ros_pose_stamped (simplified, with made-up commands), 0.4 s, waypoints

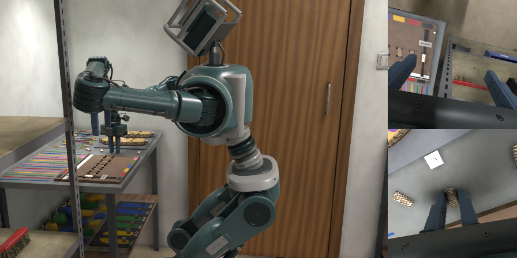R 496 -321 17, 1 0 -100, -98 21 -1, 21. L 401 81 231, 0 0 -100, 0 100 0, 110. Base. Camera -73 1378 582, 12 -96 -26, -99 -12 0
right_pose: {position: {x: 0.4961, y: -0.3212, z: 0.0174}, orientation: {x: -0.628, y: 0.778, z: -0.001, w: 0.003}}
right_gripper: {position: 0.0207}
left_pose: {position: {x: 0.4014, y: 0.0813, z: 0.2311}, orientation: {x: 0.000, y: 1.000, z: 0.000, w: 0.000}}
left_gripper: {position: 0.1100}
base: {forward: 0.0000, left: 0.0000, turn_left: 0.000}

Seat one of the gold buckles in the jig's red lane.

right_pose: {position: {x: 0.4963, y: -0.3214, z: 0.0104}, orientation: {x: -0.628, y: 0.778, z: -0.001, w: 0.002}}
